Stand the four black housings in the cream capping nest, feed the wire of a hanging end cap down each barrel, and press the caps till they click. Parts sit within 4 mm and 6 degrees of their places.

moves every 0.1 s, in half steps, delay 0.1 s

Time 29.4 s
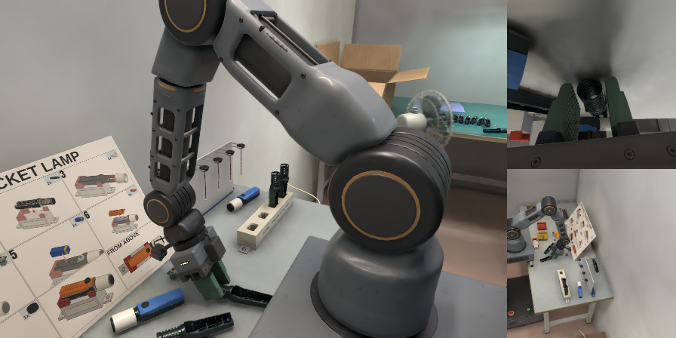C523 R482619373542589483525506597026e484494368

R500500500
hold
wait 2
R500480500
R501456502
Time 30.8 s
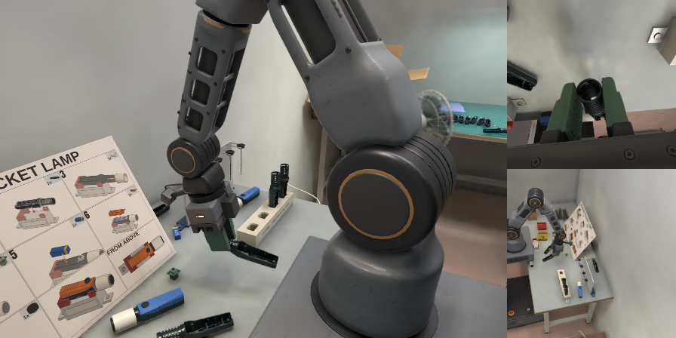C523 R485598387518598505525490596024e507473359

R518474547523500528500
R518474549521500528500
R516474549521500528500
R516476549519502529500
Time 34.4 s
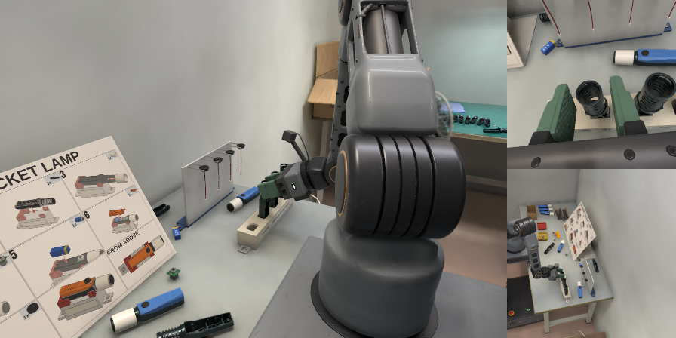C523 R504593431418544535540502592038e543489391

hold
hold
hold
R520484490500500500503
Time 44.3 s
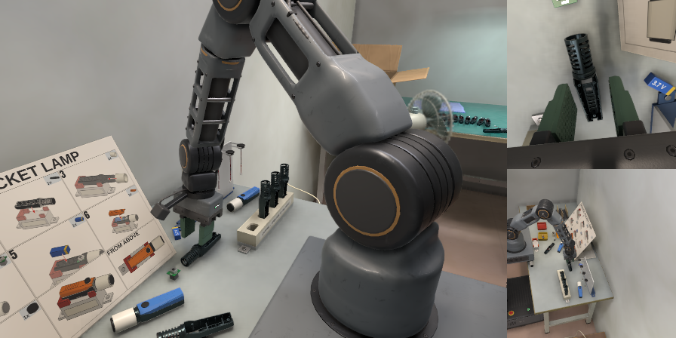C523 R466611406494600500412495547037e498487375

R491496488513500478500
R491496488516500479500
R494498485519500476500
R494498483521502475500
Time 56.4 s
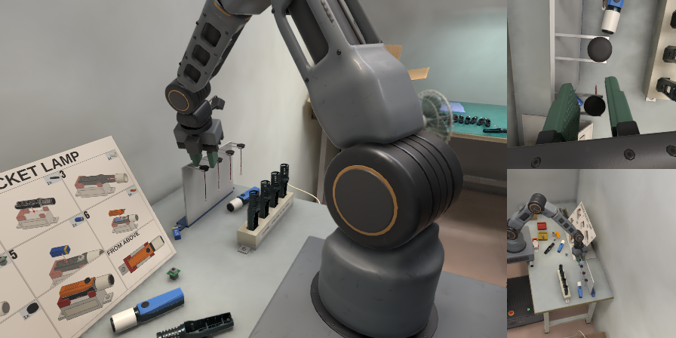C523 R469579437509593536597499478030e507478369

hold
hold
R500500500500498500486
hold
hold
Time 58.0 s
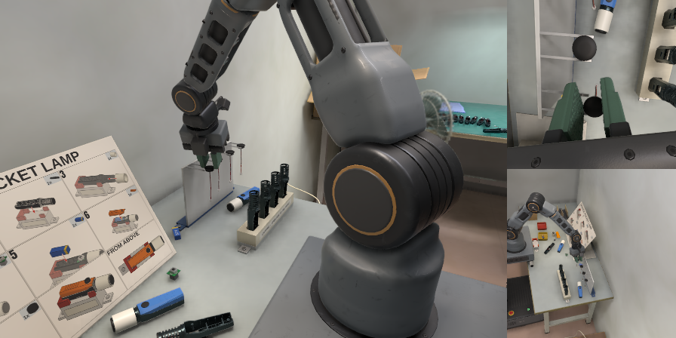C523 R474579435508593536598499479021e509476368

R550440473
R553426471
R562430466
R570444463
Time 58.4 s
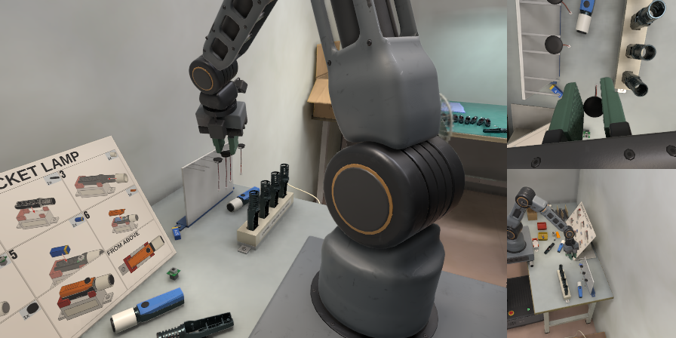C523 R484565429508593536598500479021e519469358

R564466465
R553484471
R536496482
R520502490
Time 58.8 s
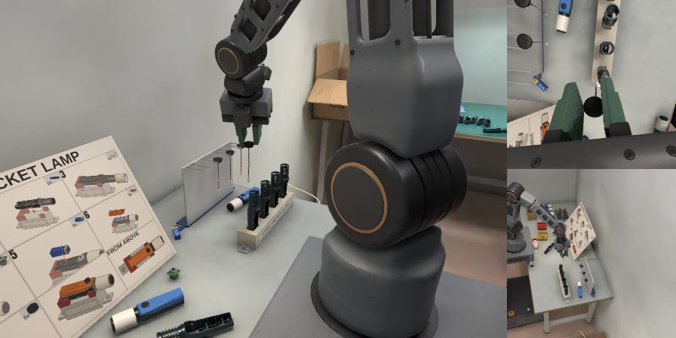C523 R497559423508593536598500479021e529464346

R507504495
hold
R502500499
hold
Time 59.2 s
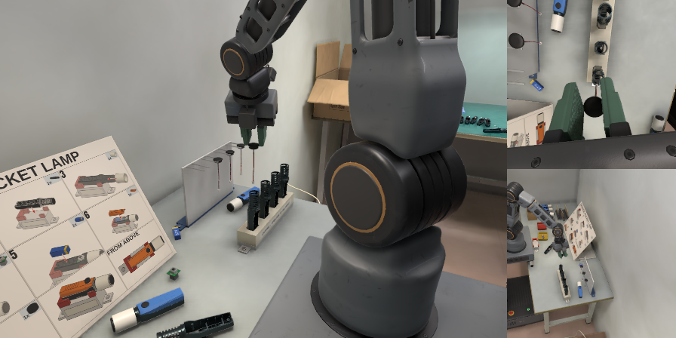C523 R499560422508593536598500479021e530464344

R500502500
R498514501
R501528502
R501542502
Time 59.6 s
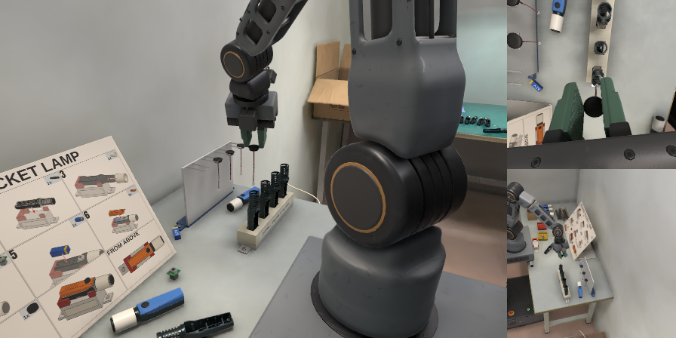C523 R499561422508593536598499479021e530464345

R500550500
R500562500
R500568500
R500564500
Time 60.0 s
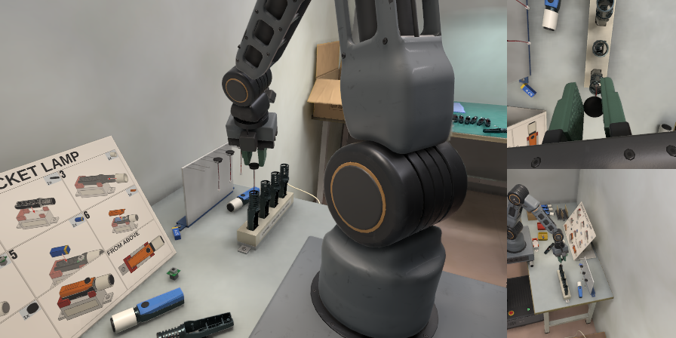C523 R499573422508593536598499479021e526466351

R499554498
R499540498
R500526500
R500512500
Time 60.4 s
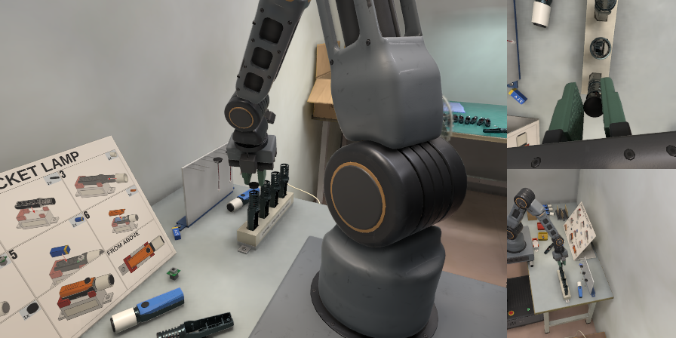C523 R499584422508593536598500479021e521469359

hold
hold
hold
R500506500
R500510500
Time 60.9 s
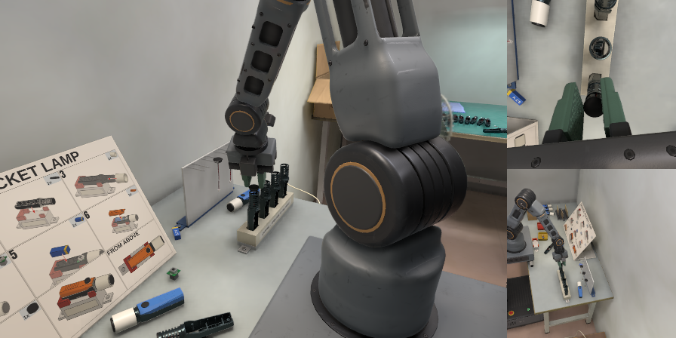C523 R499585422508593536598500478021e520470361

R501512502
R501512502
R500514500
R500516500
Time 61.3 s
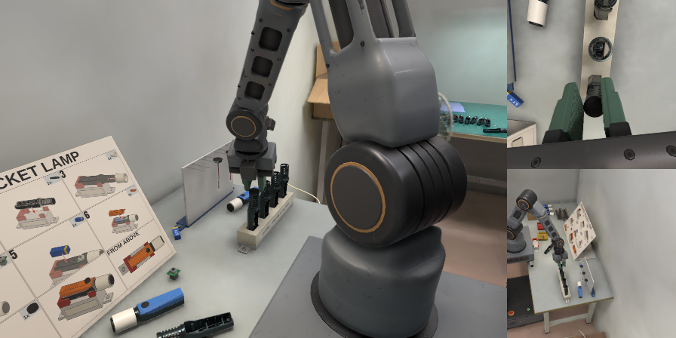C523 R499587422508593536598500479021e520470362

R501514497
hold
R500514500
hold
R501514502499500498492
R501518502
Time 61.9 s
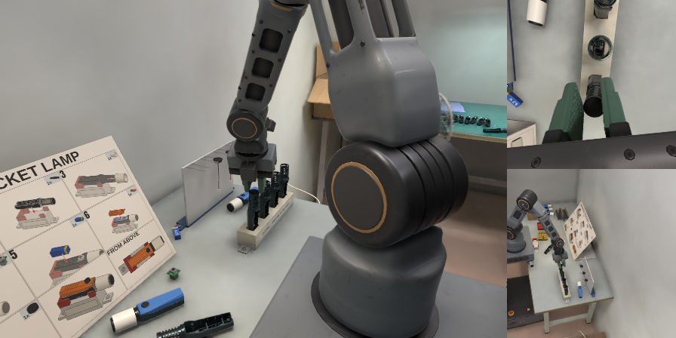C523 R499587421508593536598500479021e519471363

R501522502
hold
hold
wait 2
R501508502
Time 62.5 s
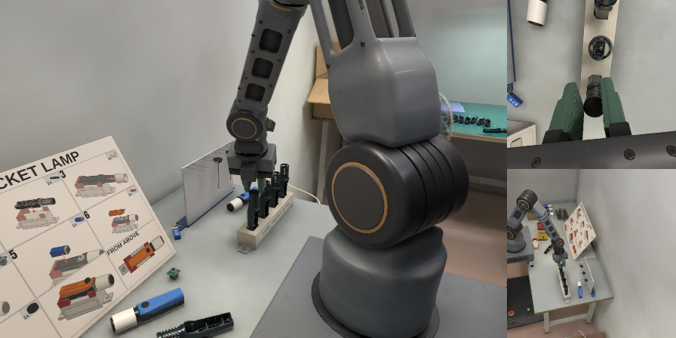C523 R499588422508593536598500479021e519471363

R501496502
R501494502
R502496499
hold
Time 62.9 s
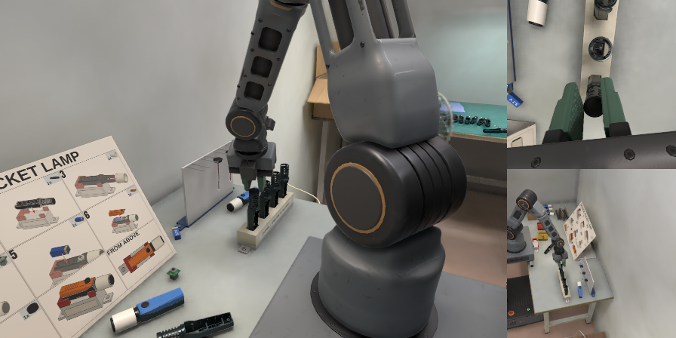C523 R499587422509593536598499479021e520470362

hold
R500490500
R500484500
R500488500
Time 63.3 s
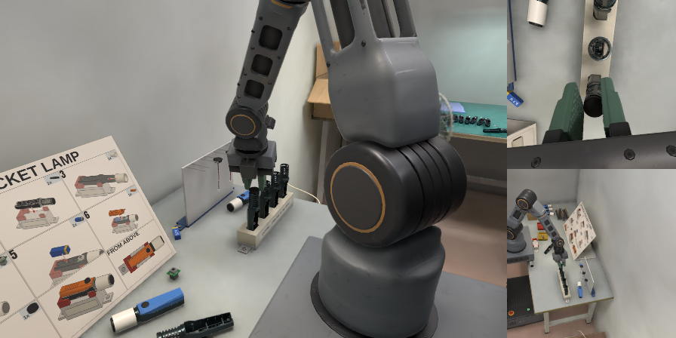C523 R499585422509593536598499479021e520470361

hold
R498500501
hold
hold
R500506500
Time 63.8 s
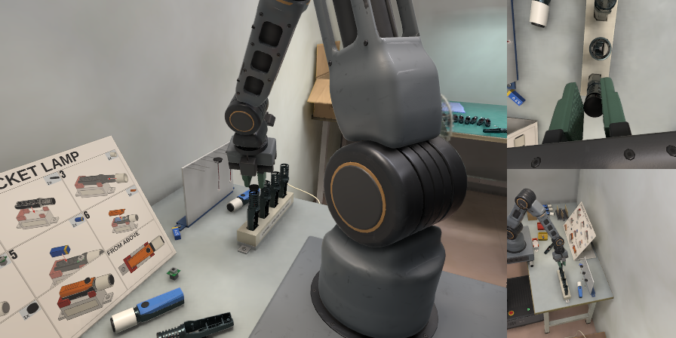C523 R499584422509593536598499479021e521469361

R500510500
R500512500
R500514500
R500516500
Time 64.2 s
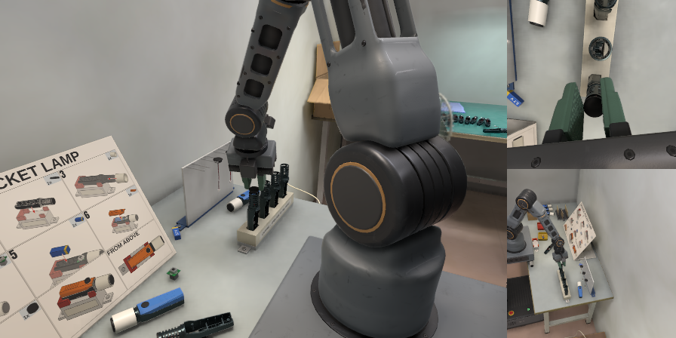C523 R499587422509593536598499479021e519470362

R500520500
R500524500
R500532500500500500500
hold
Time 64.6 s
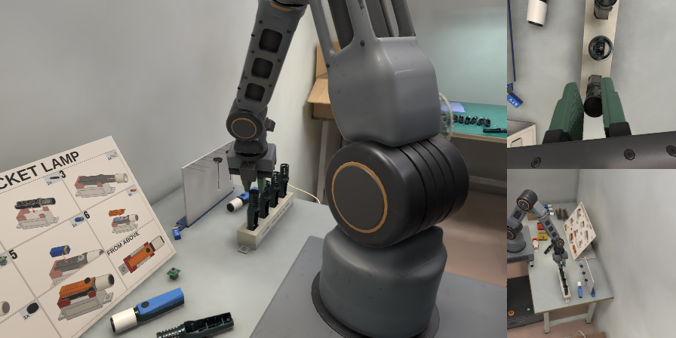C523 R499588422508593536598500479021e519471363

R501532502
hold
hold
R501524504
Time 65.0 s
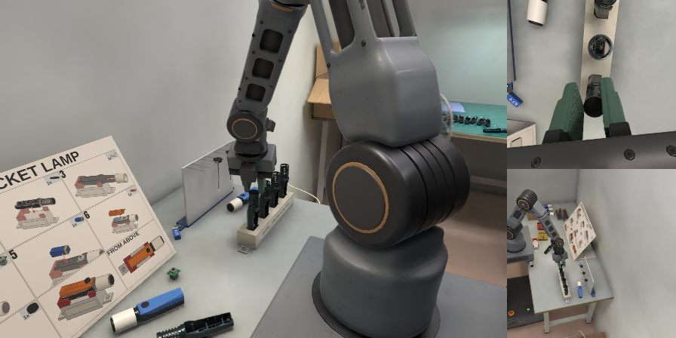C523 R499588421508593536598500479021e519471363

R501514504
R501504504
R501496502
R501494502
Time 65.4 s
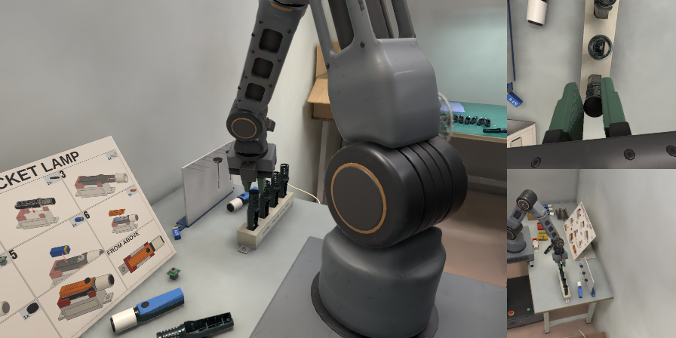C523 R499587421508593536598500479021e520471362

hold
hold
hold
R500492500
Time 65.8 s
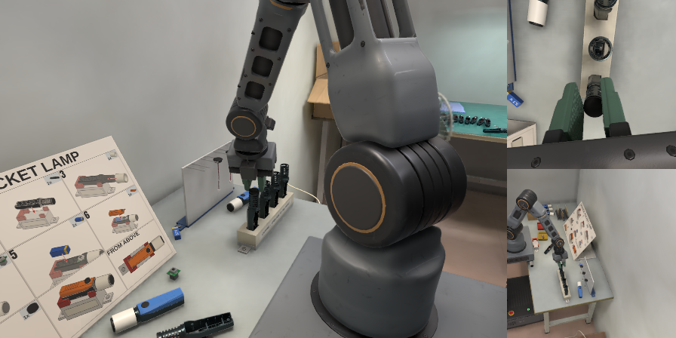C523 R499587422508593536598499479021e520470362

R500484500
hold
R500496500
hold
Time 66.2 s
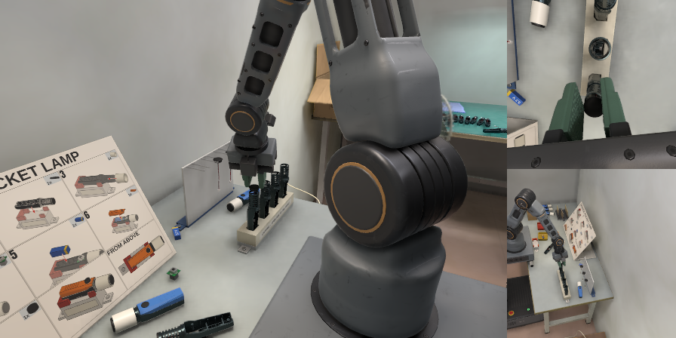C523 R499585422508593536598499479021e521469361

hold
R500506500
R498512501
R498514501
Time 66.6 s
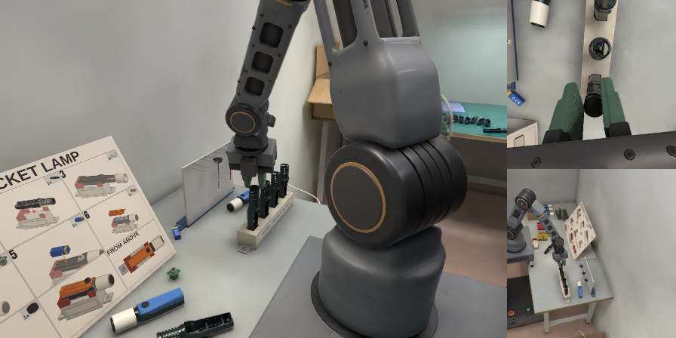C523 R499586422508593536598499479021e520470361

R500512500500500500510
R502506499500500500505
hold
R500500500
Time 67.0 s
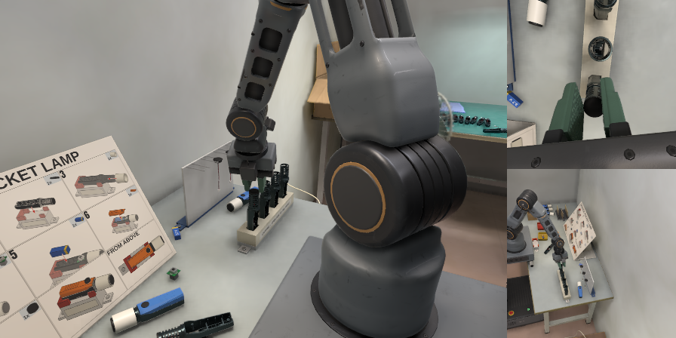C523 R499587422508593536598499479021e519470362

hold
hold
hold
hold
hold
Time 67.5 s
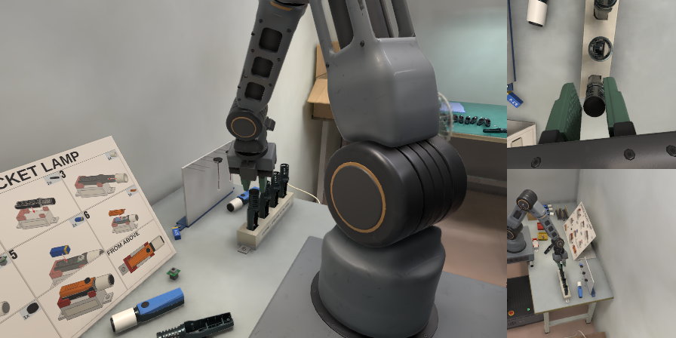C523 R499587422508593536598499479026e519470363

R500500500500500500489
hold
hold
hold
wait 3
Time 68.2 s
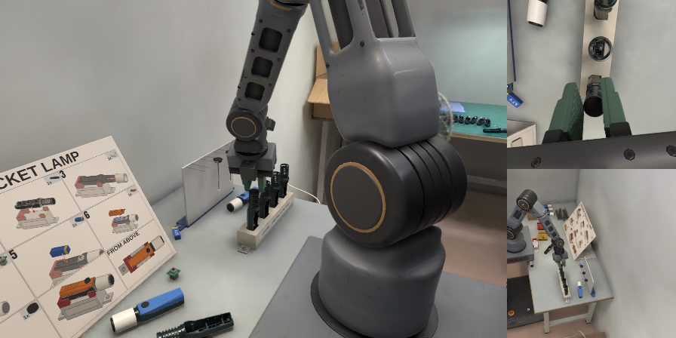C523 R499587422508593536598499479021e519470362

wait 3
R500508500
R500514500
R500514500
hold
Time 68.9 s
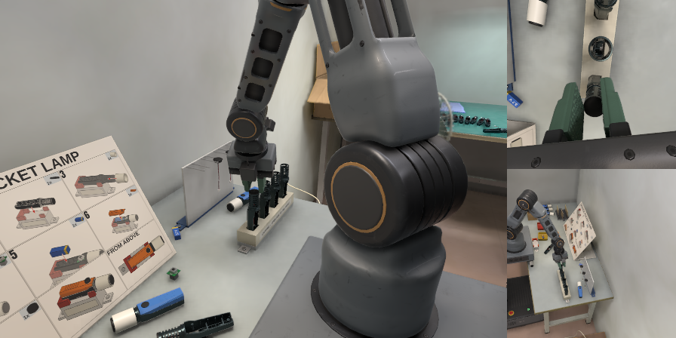C523 R499587422508593536598500479021e519471363

hold
R499500503
hold
hold
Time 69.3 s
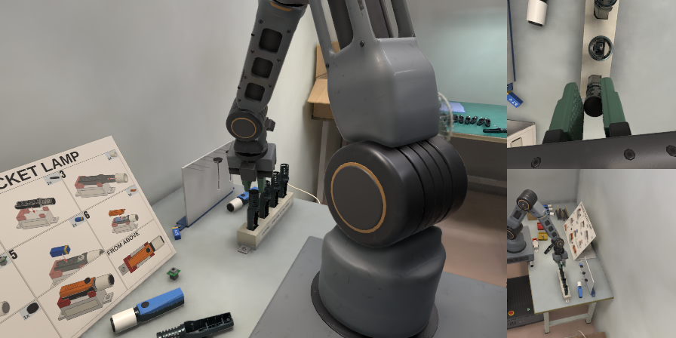C523 R499587422509593536598499479021e519471363

hold
hold
R500502500501500502509
hold
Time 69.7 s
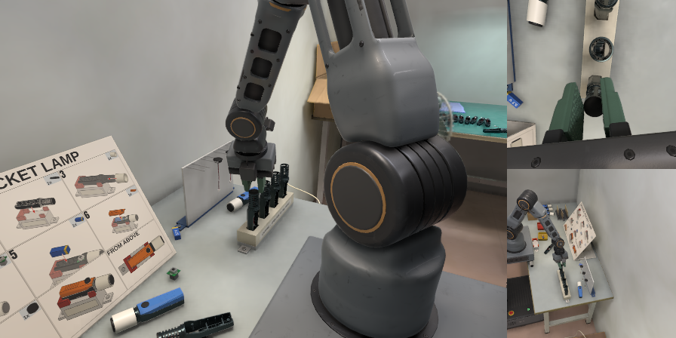C523 R499587422508593536598499479021e519471363

R500500500500500500500
R500496500
R500494500
hold
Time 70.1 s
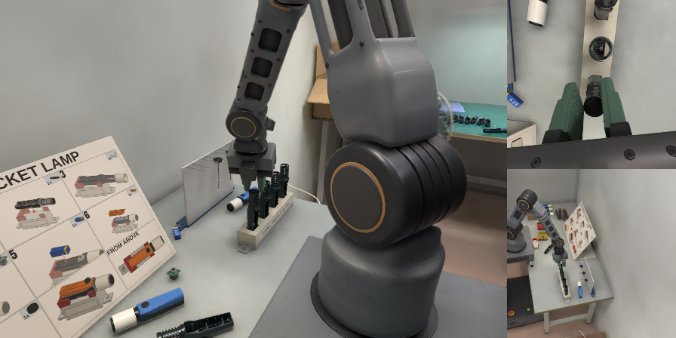C523 R499587422508593536598499479022e519470363

R500498500
hold
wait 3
R500504500500500500510
R500506500500500500508
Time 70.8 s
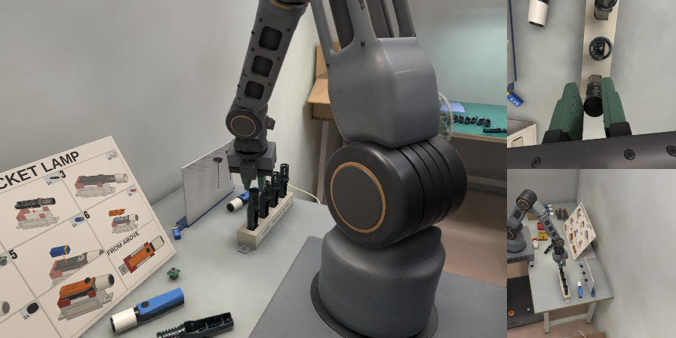C523 R499587422508593536598499479022e520470362

R500506500
hold
hold
hold
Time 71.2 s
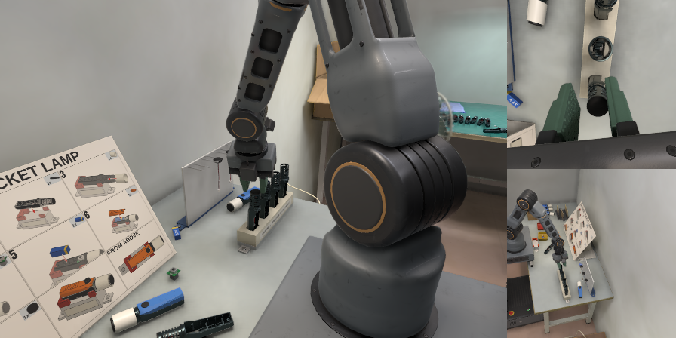C523 R499587422508593536598499479030e519471363

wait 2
R497484503
R490468512
R473458536
R454460560502500499500
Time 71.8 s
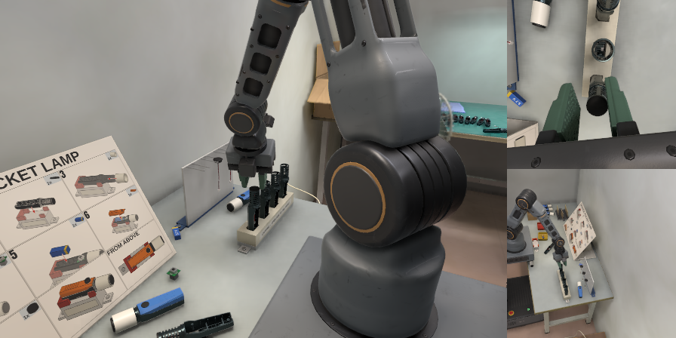C523 R498583423508593536598499479030e520470361

R442466573
R439472576502502499500
R440480578
R443488575
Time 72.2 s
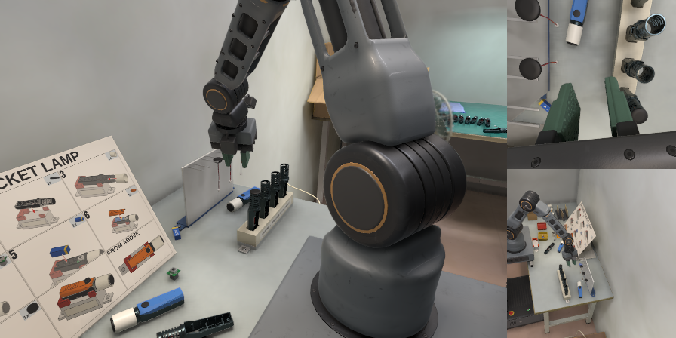C523 R487577437509593537598499478030e516473366

R452496561
R467500542
R483510523
R495518508
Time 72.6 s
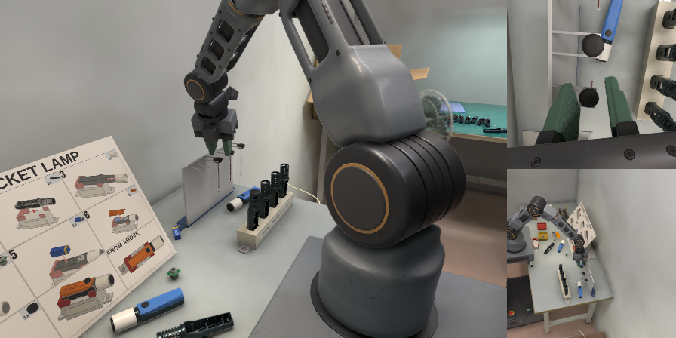C523 R476576451509593537598499478030e509480375

R500518500
R502512499
hold
R500502500
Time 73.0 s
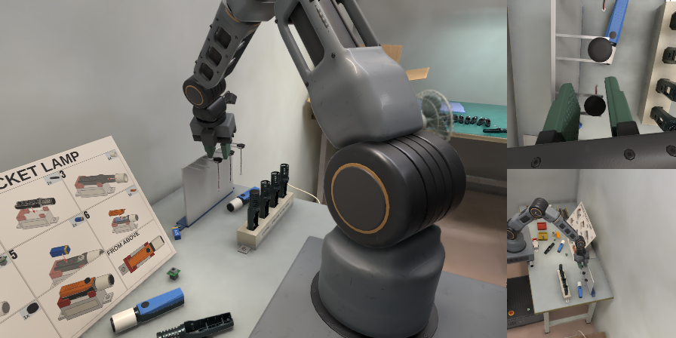C523 R476579451509592537598499478030e509481376

hold
hold
hold
hold
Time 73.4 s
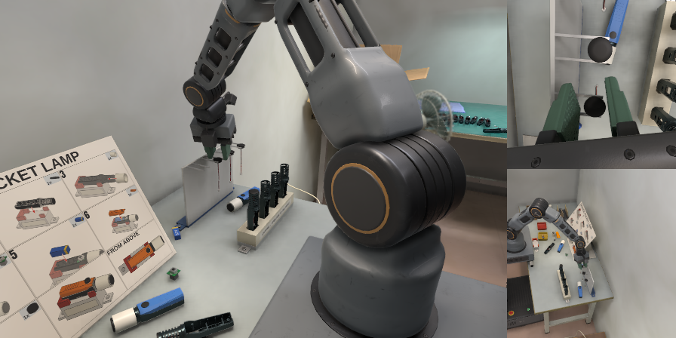C523 R476579451509592537598499478030e509481376

hold
hold
R500500500500500500487
hold
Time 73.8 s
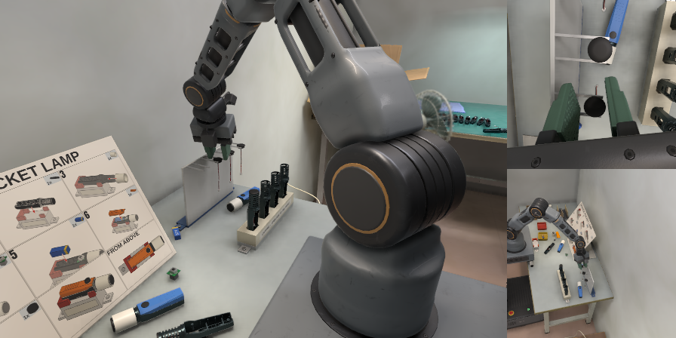C523 R476579451509592537598499478030e509481376

hold
hold
hold
hold
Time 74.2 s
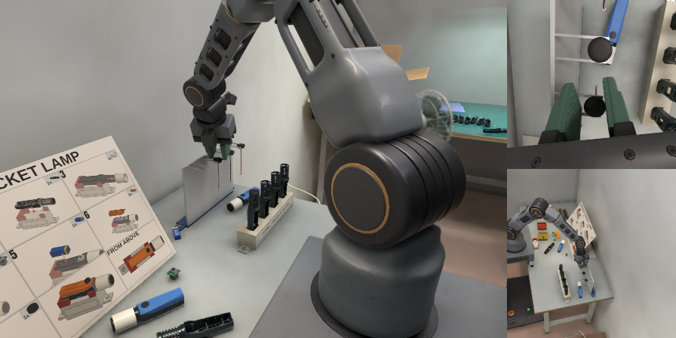C523 R476579451509592537598499478023e509481376

hold
hold
R500500500500500500495
hold
